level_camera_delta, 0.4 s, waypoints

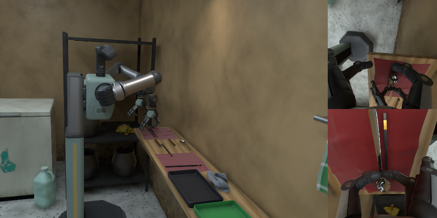R -52 649 2100, 3 100 1, -95 3 -31, 0, tips 0 -11 129, 23 92 138, 0 5 131, -23 89 140. L -158 595 2245, 1 100 -1, 95 0 30, 39, tips 0 29 129, 23 -102 129, 0 -28 130, -23 -102 130. Base. Camera 691, 1 23 97, 100 -6 0

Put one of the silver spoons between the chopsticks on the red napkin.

R498507509500500500500t500503498i500500500m500496498r500501499 L499501502500500500501t500500500i500501501m500500500r500500500 B500500500
